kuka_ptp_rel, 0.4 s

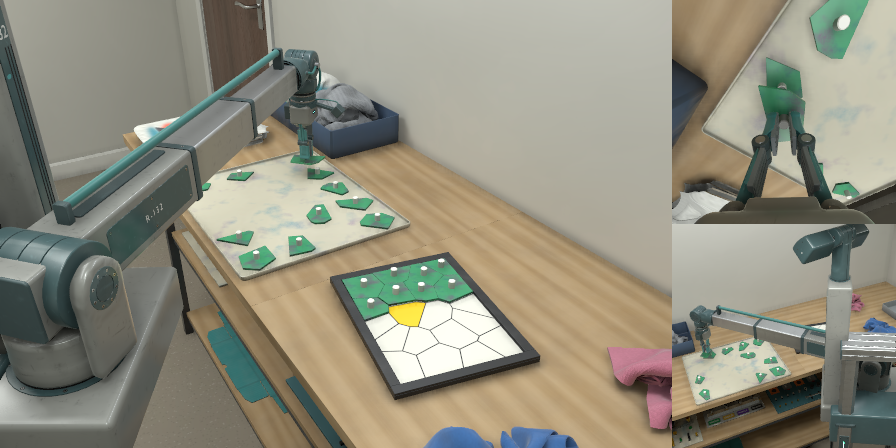R joints -72 91 220 220 0 -91 88, 325 858 69, 0 1 -100, -28 -96 -1, 12. Torso joints 588. Base. Camera 452 -683 743, -3 87 -50, 100 2 -3

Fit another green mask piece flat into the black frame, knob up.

PTP_REL {A1 4.57, A2 0.16, A3 -45.7, A4 -45.7, A5 -0.46, A6 -0.30, A7 -22.28}
GRIP(0.0)
